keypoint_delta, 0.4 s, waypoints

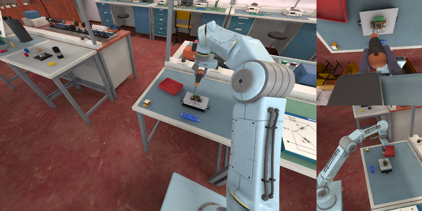R 208 376 563, -2 100 -1, 96 1 -30, 30. Camera 599, 0 75 67, 100 0 0

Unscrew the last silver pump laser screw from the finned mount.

R498503487519501460493500537
